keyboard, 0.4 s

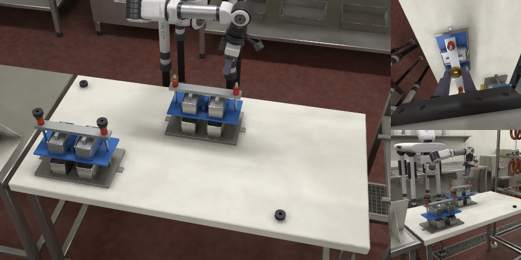R 102 1048 1405, -17 98 3, -17 0 -99, 27. Base. Camera 2140, -1 69 72, 100 1 0

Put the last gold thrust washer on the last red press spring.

> d26 f21 w1 x11
